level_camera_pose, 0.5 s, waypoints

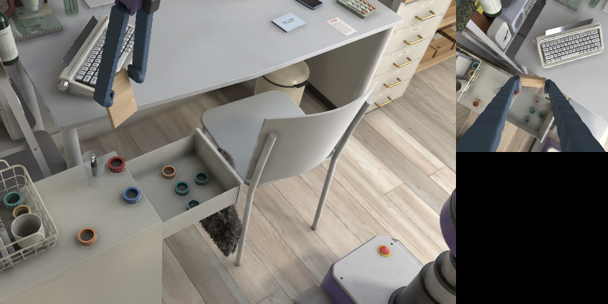R -178 771 880, -18 98 12, 55 0 84, 89. Camera 918, 8 75 66, 99 -11 0
R455693470482598512555500584089

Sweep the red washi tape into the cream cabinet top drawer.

R448699458468594507525501597080
